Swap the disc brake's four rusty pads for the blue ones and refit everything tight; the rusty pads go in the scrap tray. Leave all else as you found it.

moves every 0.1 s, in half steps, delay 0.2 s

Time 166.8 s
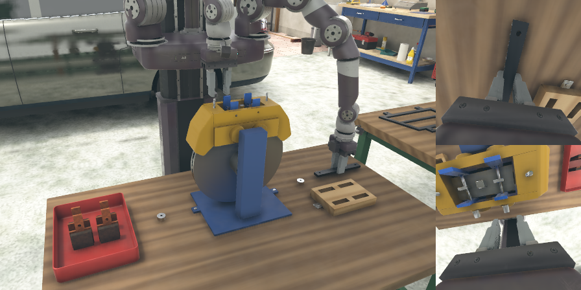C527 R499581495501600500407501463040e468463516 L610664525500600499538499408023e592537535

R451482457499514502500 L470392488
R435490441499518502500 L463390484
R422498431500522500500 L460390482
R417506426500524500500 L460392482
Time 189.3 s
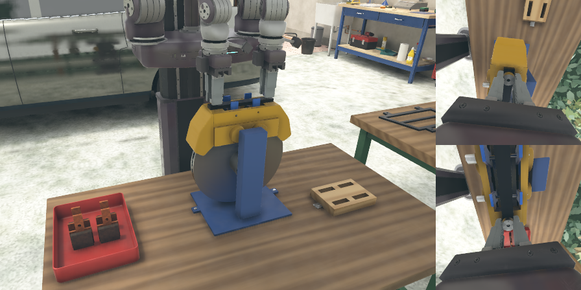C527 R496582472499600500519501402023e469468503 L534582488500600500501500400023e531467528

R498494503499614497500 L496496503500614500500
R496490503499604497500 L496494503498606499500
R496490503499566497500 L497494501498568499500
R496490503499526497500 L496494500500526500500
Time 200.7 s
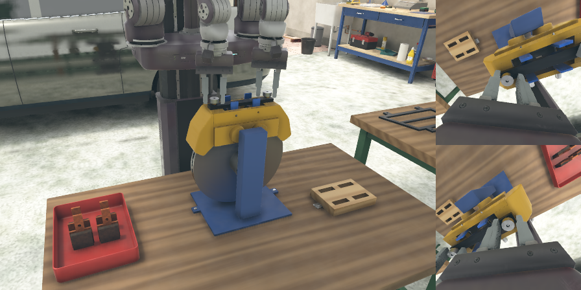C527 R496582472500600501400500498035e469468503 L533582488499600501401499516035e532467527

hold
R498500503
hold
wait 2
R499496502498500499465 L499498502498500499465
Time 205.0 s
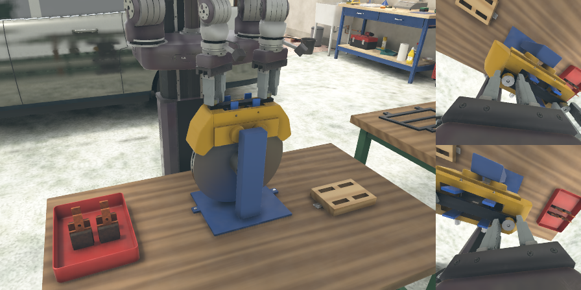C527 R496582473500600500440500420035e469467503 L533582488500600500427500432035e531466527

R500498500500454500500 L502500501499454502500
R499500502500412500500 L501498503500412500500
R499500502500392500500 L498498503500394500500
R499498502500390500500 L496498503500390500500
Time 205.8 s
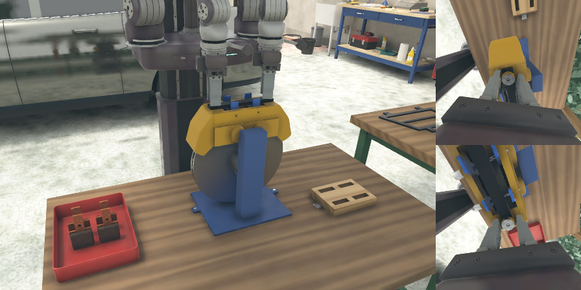C527 R496582472500600500540500408035e469467503 L533582488500600500523500403035e531466527

R499500502500388500500 L501498503500390500500
R499498502500388500500 L499498502500390500500
R499498502499388502500 L499498502499388502500
R499498502499388502500 L499498502499388502500
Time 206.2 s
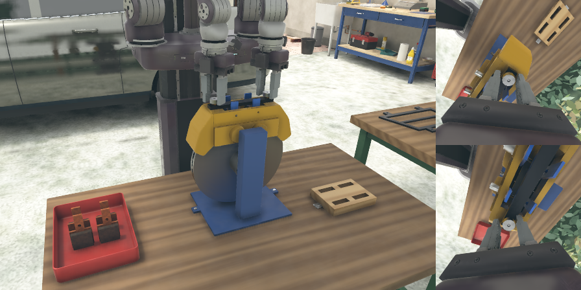C527 R496582472500600500595500467035e469467503 L534582488501600500587499450035e531466527

R499498502499390502500 L499498502500388500500
R499498502500390500500 L499498502500390500500
R499500502500388500500 L499498502499388502500
R499500502499388502500 L499500502499388502500
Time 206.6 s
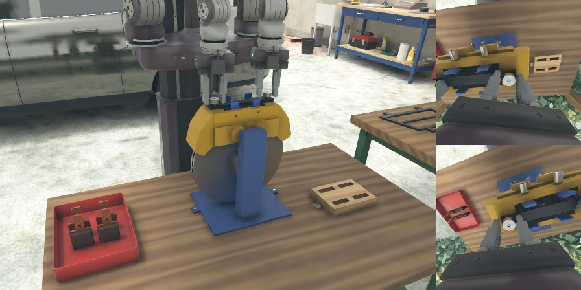C527 R496582472500600500588500547035e469467503 L534582488501600500595499530035e531467527

R499498502499390502500 L499500502500390500500
R499498502499390502500 L499498502500390500500
R499498502500390500500 L499498502499388502500
R499498502500388500500 L499498502499388502500
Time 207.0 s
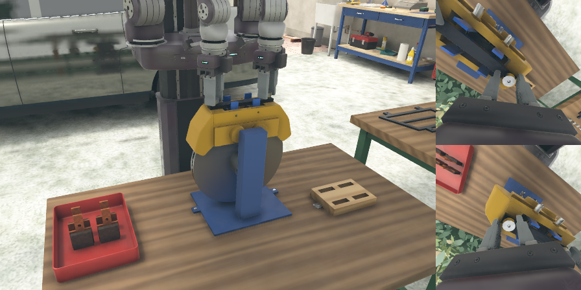C527 R496582472500600500515500599035e469467503 L533582488501600501533499594035e531467526

R499498502497388501500 L499498502500388500500
R499498502497388501500 L499498502500390500500
R501498503500388500500 L499498502500390500500
R499498502500388500500 L499498502500388500500
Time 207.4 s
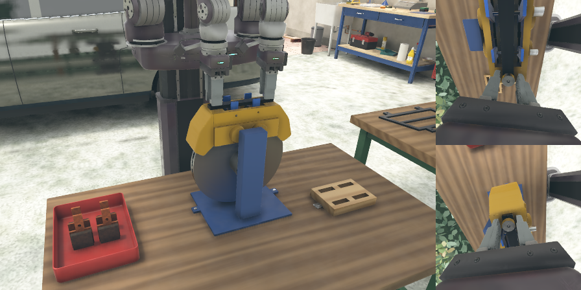C527 R496582472500600500446500584035e469467503 L533582488500600501462499593035e532467526

R499500502499390502500 L499500502498388499500
R499500502497398501500 L498500503498396499500
R499498502498436499500 L498498503500436500500
R499498502500476500500 L499498502500476500500
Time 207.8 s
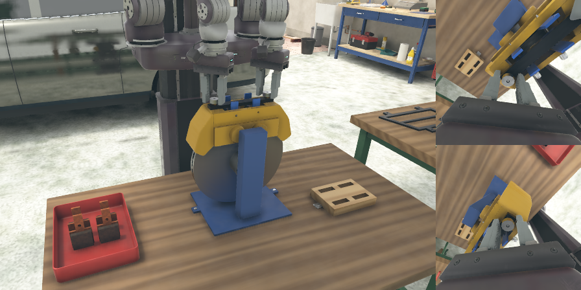C527 R496582472500600500402500518035e469467502 L533582488500600500406500535035e531467527

R499498502e495506504 Le501504510
hold
hold
hold
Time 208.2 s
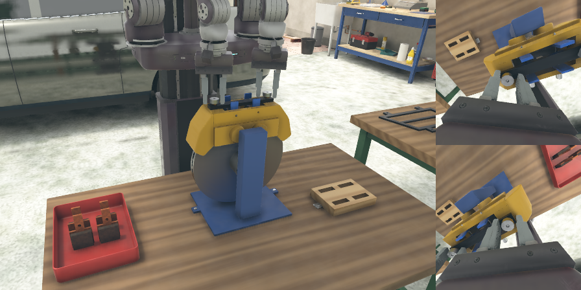C527 R496582472500600500400500498035e468468503 L533582488500600500401500516035e531467527

R501498503500500500465 L499498502500500500465
hold
L501496503
hold
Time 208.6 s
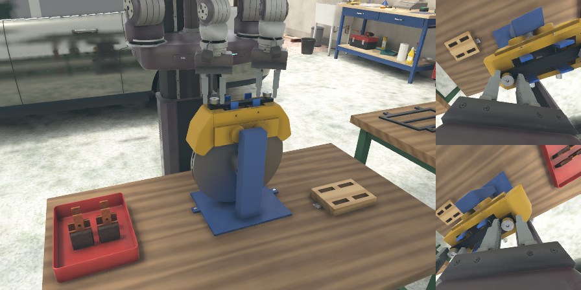C527 R496582472500600500400500498024e468468503 L534582488500600500401500516024e531467527

R498500503500508500500 L498496503500508500500
R498500503500546500500 L498496503500546500500
R498500503501586498500 L498496503500588500500
R498500503501608498500 L498496503500608500500
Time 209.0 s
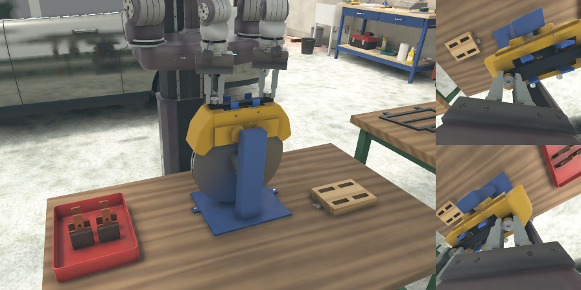C527 R496582472500600500400500504023e468468503 L534582488500600500402500522023e532467527

R498500503501612498500 L498496503500612500500
R498500503501610498500 L498496503500610500500
R498500503501612498500 L499498502500612500500
R498500503501612498500 L499498502501612498500
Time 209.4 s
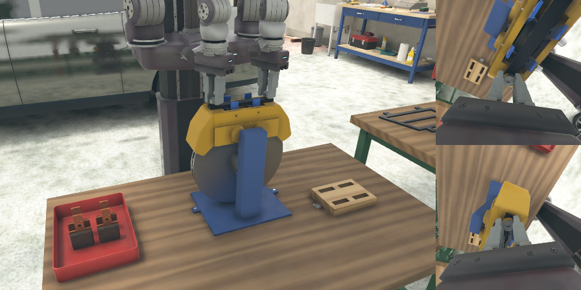C527 R496582472500600500432500573023e468468503 L533582488500600500446499584023e531467527

R498500503501612498500 L499498502499612497500
R498500503501612498500 L499498502500612500500
R499500502501612498500 L500498500500612500500
R499500502501612498500 L500498500501612498500
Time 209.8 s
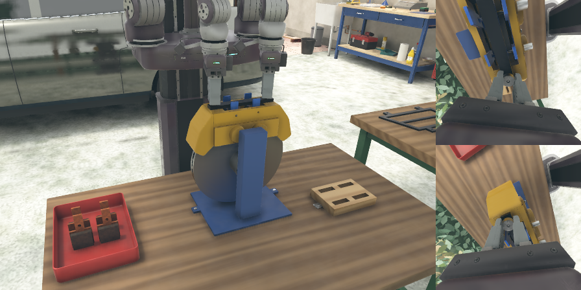C527 R496582472500600500507500600023e469468503 L533582488500600500526500597023e531467527

R499500502501612498500 L500498500499612497500
R499500502501612498500 L498498499498612499500
R499500502501612498500 L498498499498612499500
R499500502501612498500 L498498499499612497500
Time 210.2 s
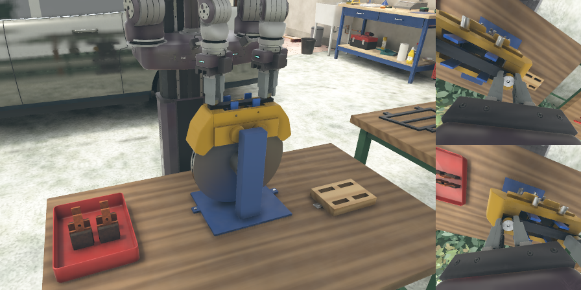C527 R496582473499600500578501562023e469468503 L534582488500600500588500547023e531467527

R499500502499612497500 L498498499499612497500
R499500502499612497500 L497498498498612499500
R497500501499612497500 L497498498498612499500
R497500501500612496500 L497498498498612499500
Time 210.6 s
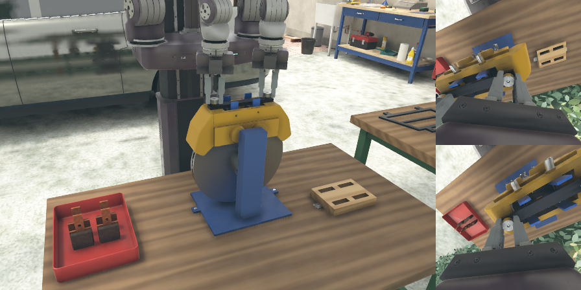C527 R496582473499600500599501484023e469468503 L534582488500600500594500466023e532467527

R497500501499612497500 L497498498498612499500
R497500501499610497500 L494498499498610499500
R496500503499610497500 L494498499498610499500
R496500503499612497500 L494498499498612499500
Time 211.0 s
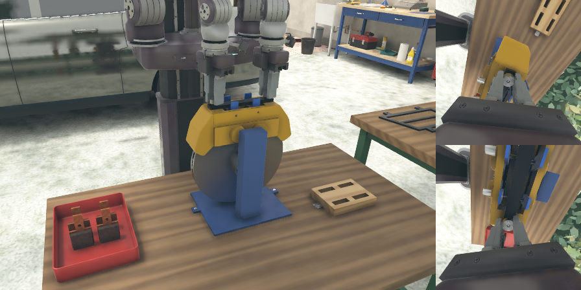C527 R497582473499600501555501417023e469468503 L534582488500600500539500408023e532467527

R496500503499614497500 L493498501498612499500
R496500503499612497500 L495498502498612499500
R496500503501602498500 L495498502498604499500
R496500503500566500500 L495498502498566499500
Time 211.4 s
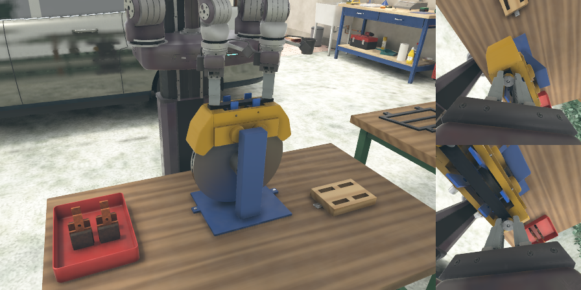C527 R497582472500600500477500403023e469468503 L534582488500600500460500408023e532467527

R496500503500526500500 L495498502500524500500
hold
hold
R498500503500498500512 L495498502500500500512
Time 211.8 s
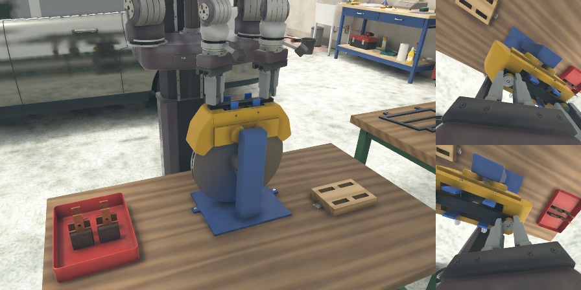C527 R497582472500600500440500420023e469468503 L534582488500600500427500432023e532467527

hold
hold
L498498503
R499498502500492500500 L501498503499492502500
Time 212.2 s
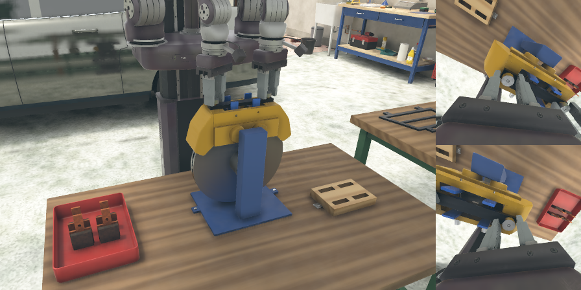C527 R496582473500600500441500420035e469468503 L533582488500600500427500432035e531467527

R499498502500454500500 L501498503499454502500
R499498502500414500500 L499500502500412500500
R499498502500392500500 L499500502500392500500
R499498502500388500500 L499498502500388500500
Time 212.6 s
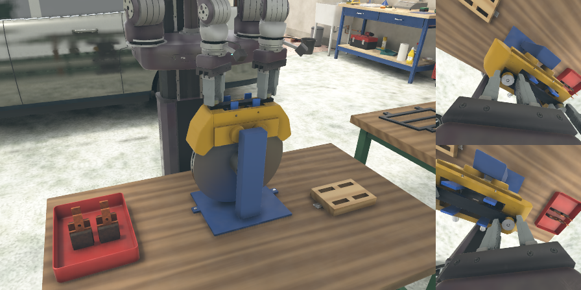C527 R496582473500600500460500408035e469468503 L534582488499600500444499417035e532467527

R499500502498388499500 L499498502500388500500
R499500502498388499500 L499498502500388500500
R499498502499390502500 L499498502499388502500
R499498502499390502500 L499498502499390502500
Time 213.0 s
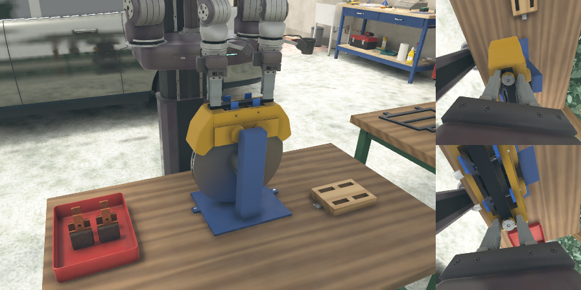C527 R496583473500600500550500413035e469468503 L534582488500600500533500406035e531467527

R499498502499388502500 L499498502500388500500
R499498502500388500500 L499498502500388500500
R499498502500388500500 L499500502500388500500
R499500502499388502500 L499500502499388502500
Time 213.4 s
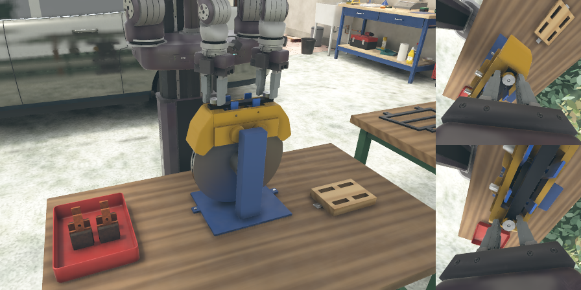C527 R496582473500600500594500467035e469468503 L533582488501600500587499451035e531467527

R499500502499388502500 L499498502499388502500
R499498502499388502500 L501498503499388502500
R499498502500388500500 L501498503500388500500
R499498502500388500500 L499498502500388500500
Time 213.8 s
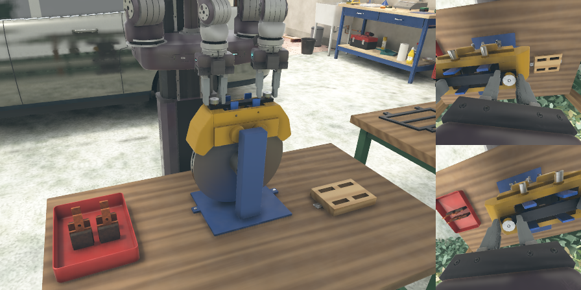C527 R496582473500600500583500556035e469468503 L534582488500600500592500540035e531467527

R499498502499388502500 L497498501499390502500
R499498502499388502500 L499498502499390502500
R500500504500388500500 L500498504500388500500
R498500503500390500500 L499500502500388500500
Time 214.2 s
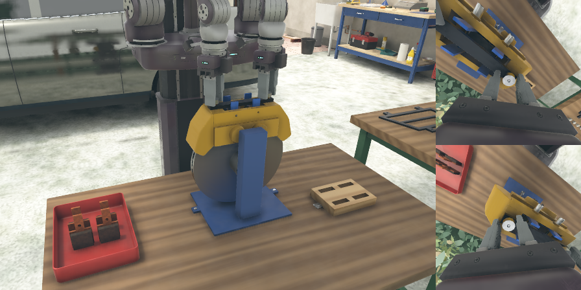C527 R496582472500600500525500597035e469468503 L533582488500600500543500590035e531467527

R499498502497390501500 L499500502499390502500
R499498502497388501500 L499498502499388502500
R499498502499388502500 L499498502500388500500
R499498502500390500500 L499498502500390500500
